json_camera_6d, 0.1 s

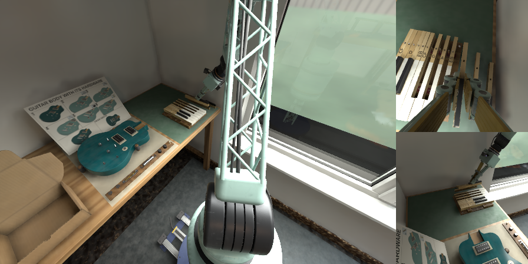R 8 -252 1107, -47 34 82, 57 -59 57, 9. Base. Camera 1577, 0 -70 -72
{"arm": {"position": [0.008, -0.252, 1.107], "rotation": [-0.676, -0.732, -0.087, 0.568, -0.593, 0.570], "gripper": 0.009}, "base": [0.000, 0.000, 0.000]}

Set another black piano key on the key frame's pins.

{"arm": {"position": [-0.032, -0.247, 1.080], "rotation": [-0.668, -0.741, -0.074, 0.581, -0.581, 0.570], "gripper": 0.000}, "base": [0.000, 0.000, 0.000]}
